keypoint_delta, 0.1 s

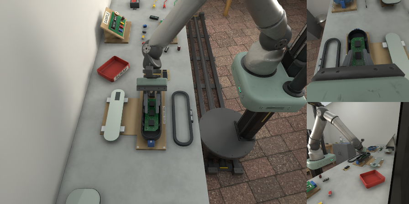R -5 635 430, -1 67 -74, -100 0 1, 31. Camera 709, 0 81 59, 100 0 0

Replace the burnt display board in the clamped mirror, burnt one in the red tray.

R499508501500500500500500500
